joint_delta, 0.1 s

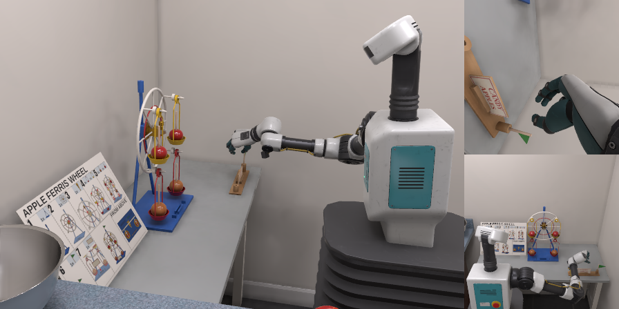R joints 8 61 89 23 -43 -13, 513 -658 134, 18 -70 -69, 98 22 4, 23, tips 15 28 125, 24 66 125, 6 66 125, -9 41 66, -21 39 60. Torso joints 258. Base. Camera 270 1072 738, 14 -93 -34, -98 -17 4

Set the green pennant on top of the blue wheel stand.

R589457407471444473499t500500500i500500499m500500500r500500500l500500500
